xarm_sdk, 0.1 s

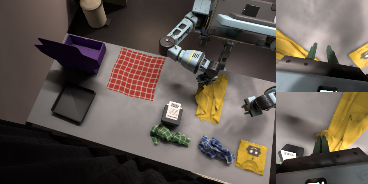R 498 -103 909, 12 -2 -99, -52 85 -8, 3. L 585 196 897, -1 0 -100, 86 52 -1, 33. Base. Camera 1022 -335 2142, -28 -12 -95, -29 96 -4
right.set_servo_cartesian([498.3, -103.0, 908.5, -175.3, 5.2, -148.4])
right.set_gripper_position(26)
left.set_servo_cartesian([585.3, 195.9, 896.8, -179.4, -0.2, 121.2])
left.set_gripper_position(252)
base.move(0.0, 0.0, 0.0)

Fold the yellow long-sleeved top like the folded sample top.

right.set_servo_cartesian([486.9, -87.0, 905.7, -173.1, 5.6, -140.5])
right.set_gripper_position(0)
left.set_servo_cartesian([585.5, 195.9, 896.7, -179.5, -0.1, 121.3])
